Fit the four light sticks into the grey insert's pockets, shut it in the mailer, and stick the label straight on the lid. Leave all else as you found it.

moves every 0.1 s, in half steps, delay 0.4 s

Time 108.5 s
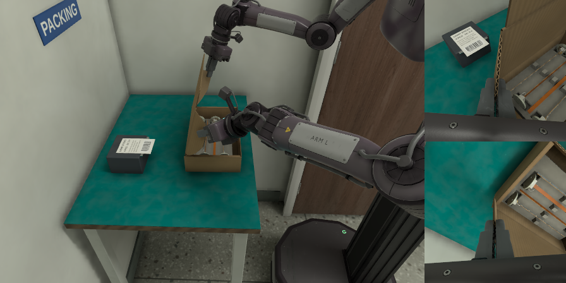C539 R497620496467594495556515418002e594577482 L492626416430555545561515578002e571568316

R512504485489536505500 L515506512512466504500
R512504485489536505500 L513506513512466504500e507524577
R511502484489536505500 L511504514512464504500e505520582
R510502486487534506500 L511504514513466506500
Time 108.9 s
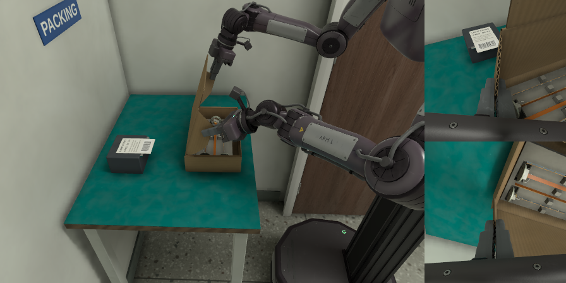C539 R500621494462592498530510405002e602582478 L495627418417549527537510592002e575576328

R513506487489528512500 L515508512512470511500
R521512489491522520500 L520514509510478520500
R529520493497512528500 L525520503506490527500
R531526497502502532500 L528524499502500532500
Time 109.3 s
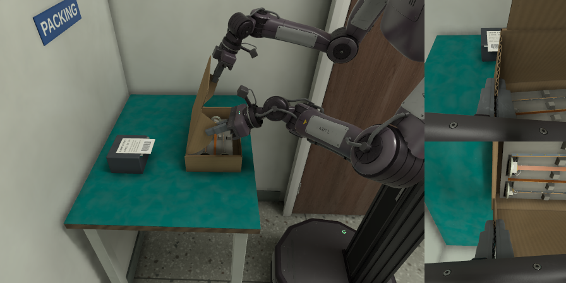C539 R502623491458591501502502400002e610585475 L496628421411544507509502600002e577581346

R529524498502496529500 L524522496500504529500
R522518498502496522500 L518518498498504523500
R509510496503498512500 L511510498499502513500
hold
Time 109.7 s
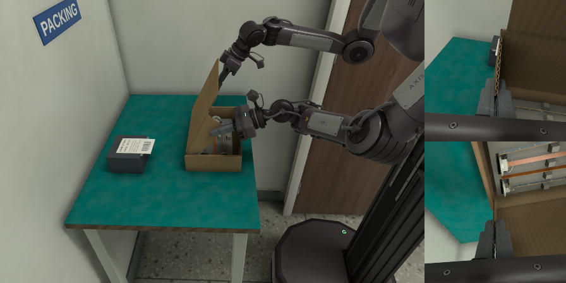C539 R507627489443582503489496401002e629585482 L500631422404528498497496600002e583583359

hold
hold
R503498498500500500522
hold
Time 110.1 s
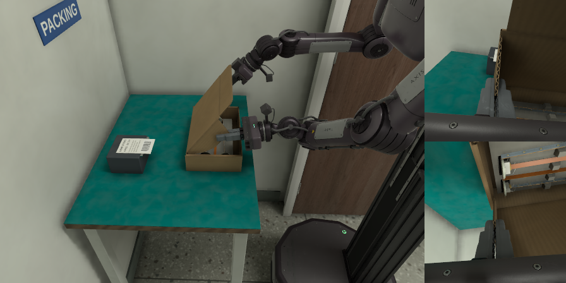C539 R510630489432573503492497400002e637583484 L503635422401514500499497600002e586583364

hold
hold
hold
hold
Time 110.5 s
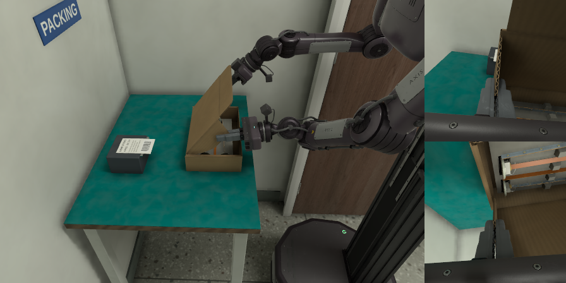C539 R510630489432573503492497400004e637583483 L503635422401514500499497600002e586583364

R505494497
R517482496
R531466497
R546448494
R552436488500502500506
